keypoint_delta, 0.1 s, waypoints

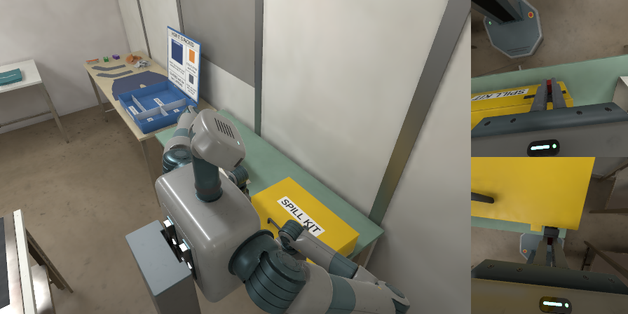R 175 1122 654, 5 100 3, 55 0 -83, 11. L -20 1122 947, 0 100 1, -56 -1 83, 11. Base. Camera 2094, -2 63 78, 100 4 0

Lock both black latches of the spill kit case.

R494500510506499491494499510 L507500489507500490494500509 B500500500
